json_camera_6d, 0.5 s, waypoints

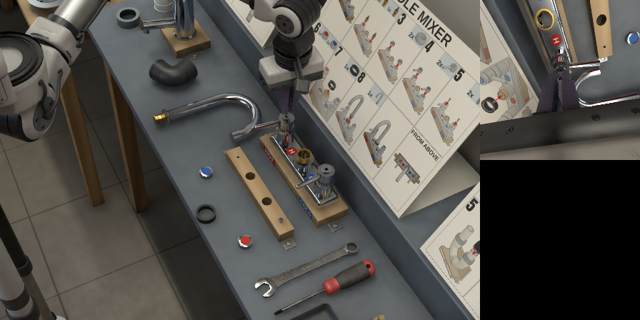R 93 -106 1335, -1 63 77, -93 28 -24, 8. Base. Camera 1108, 0 -64 -77
{"arm": {"position": [0.093, -0.106, 1.335], "rotation": [0.363, 0.722, -0.588, -0.932, 0.277, -0.236], "gripper": 0.008}, "base": [0.000, 0.000, 0.000]}

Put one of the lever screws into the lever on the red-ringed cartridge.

{"arm": {"position": [0.093, -0.098, 1.346], "rotation": [0.362, 0.722, -0.589, -0.932, 0.276, -0.235], "gripper": 0.000}, "base": [0.000, 0.000, 0.000]}
